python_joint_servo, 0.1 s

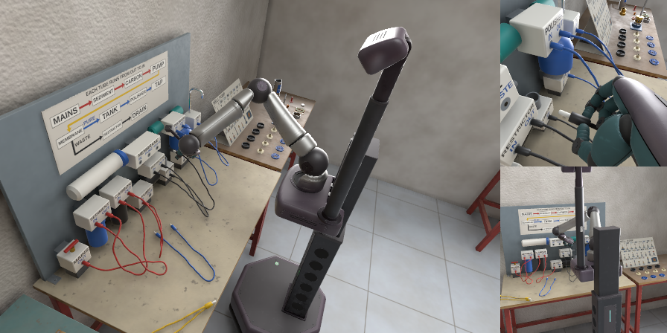R joints 16 58 60 93 86 -91 -7, 612 72 289, 49 -3 -87, -6 -100 0, 0, tips 18 37 105, 18 58 108, 7 45 63, -10 43 56, -22 42 51. Torso joints 779. Base. Camera 44 1063 1161, 19 -76 -62, -93 -35 14
arm.servo_j([0.272, 1.016, 1.052, 1.616, 1.507, -1.588, -0.129])
arm.gripper.move(0.000)
arm.move_thumb(0.018, 0.037, 0.105)
arm.move_index(0.018, 0.058, 0.108)
arm.move_middle(0.007, 0.045, 0.063)
arm.move_ring(-0.010, 0.043, 0.056)
arm.move_little(-0.022, 0.042, 0.051)
torso.move(0.779)
base.move(0.000, 0.000, 0.000)

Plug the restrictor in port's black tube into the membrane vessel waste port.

arm.servo_j([0.222, 1.089, 1.004, 1.442, 1.442, -1.523, -0.256])
arm.move_thumb(0.022, 0.063, 0.084)
arm.move_index(0.027, 0.026, 0.079)
arm.move_little(-0.021, 0.041, 0.051)
